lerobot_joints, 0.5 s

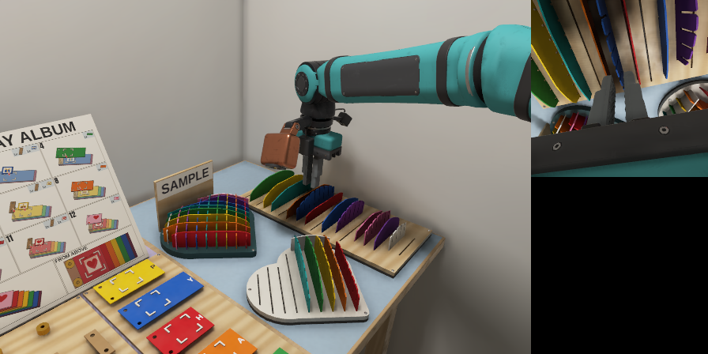R joints -26 11 93 0 76 -110, 691 308 88, 0 0 -100, -69 -72 0, 12. Base. Camera -108 450 482, 90 -4 -44, -3 -100 3
{"j1.pos": -26.2, "j2.pos": 10.6, "j3.pos": 93.2, "j4.pos": -0.3, "j5.pos": 75.8, "j6.pos": -109.8, "grip.pos": 11, "forward.pos": 0.0, "left.pos": 0.0, "turn_left.pos": 0.0}

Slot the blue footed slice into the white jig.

{"j1.pos": -26.0, "j2.pos": 11.0, "j3.pos": 93.9, "j4.pos": -0.6, "j5.pos": 74.7, "j6.pos": -111.2, "grip.pos": 11, "forward.pos": 0.1, "left.pos": 0.1, "turn_left.pos": 0.0}
